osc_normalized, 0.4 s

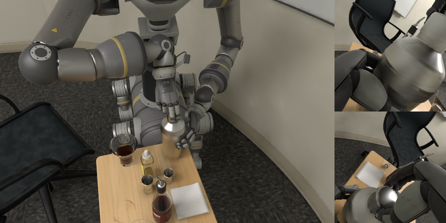R 444 -11 870, 2 5 -100, 100 0 2, 31, tips 13 16 104, 20 61 105, 5 60 104, -9 35 47, -18 35 43. L 443 -8 762, 25 -93 -26, -97 -25 -3, 70, tips 12 2 105, 17 -81 106, 3 -79 105, -10 -78 102, -23 -77 91. Camera 968 -117 1431, -69 12 -72, 16 99 0

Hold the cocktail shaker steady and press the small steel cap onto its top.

[-0.001, -0.001, -0.006, -0.001, 0.000, 0.025, 0.58, 0.006, 0.015, -0.009, 0.000, -0.006, -0.003, 0.000, 0.000, 0.000, 0.000, 0.000, 0.000, 0.000, 0.000, 0.000, 0.000, 0.000, 0.000, 0.000, 0.000, 0.000, -0.36, 0.000, 0.000, 0.000, 0.000, 0.000, 0.000, 0.000, 0.000, 0.000, 0.000, 0.000, 0.000, 0.000, 0.000, 0.000]
